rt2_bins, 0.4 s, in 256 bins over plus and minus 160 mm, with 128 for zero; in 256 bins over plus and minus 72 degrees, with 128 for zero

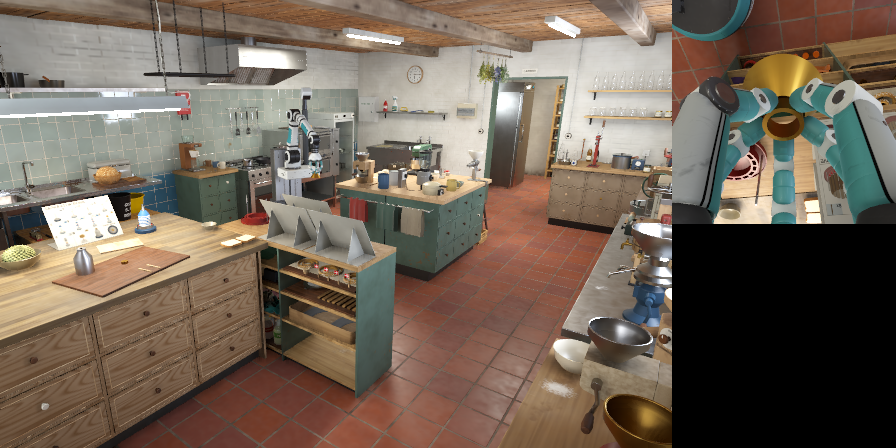R 490 2 358, 0 0 -100, 77 -64 0, 26, tips 0 -22 146, 20 -7 147, 12 17 146, -12 16 146, -21 -7 147. Base. Camera 3531 -1557 975, -83 48 -30, 50 87 0

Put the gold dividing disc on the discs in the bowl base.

0 128 128 128 128 128 128 237 128 128 128 128 128 128 128 128 128 128 128 128 128 128 128 88 95 131
